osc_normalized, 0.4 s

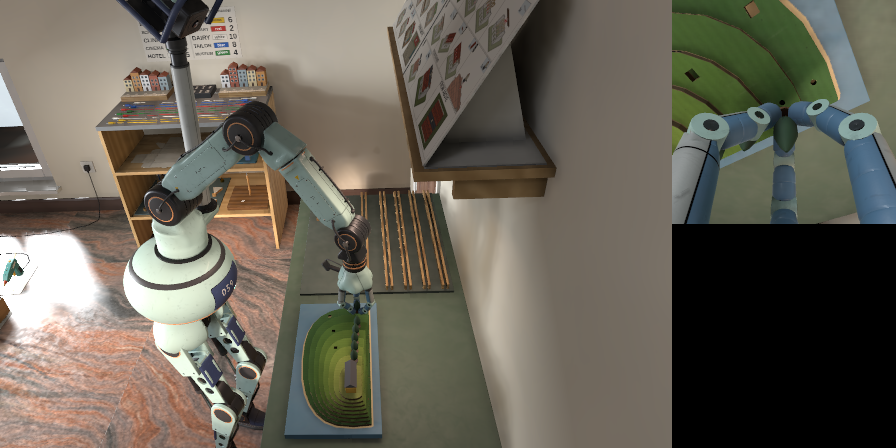R 521 -43 912, 0 1 -100, 71 70 1, 9, tips 0 -11 146, 11 6 146, -11 7 146. Base. Camera 821 -1022 1909, -27 77 -57, 95 29 -6

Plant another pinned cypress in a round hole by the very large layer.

[0.001, -0.005, -0.015, 0.000, 0.000, 0.000, 1.00, 0.000, 0.000, 0.000, 0.000, 0.000, 0.000, 0.000, 0.000, 0.000, 0.000, 0.000, 0.000]
